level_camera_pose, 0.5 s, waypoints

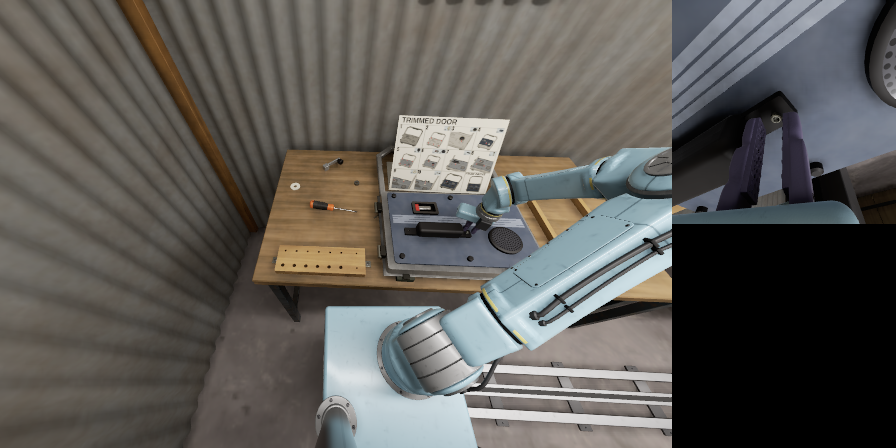R 463 634 420, 0 100 1, 90 0 -43, 16. Base. Head 0 55. Camera 741, 0 82 57, 100 0 0
R616659355500600501590500457016 B500500500 E500500

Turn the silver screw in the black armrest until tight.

R616662355500600501590500457016
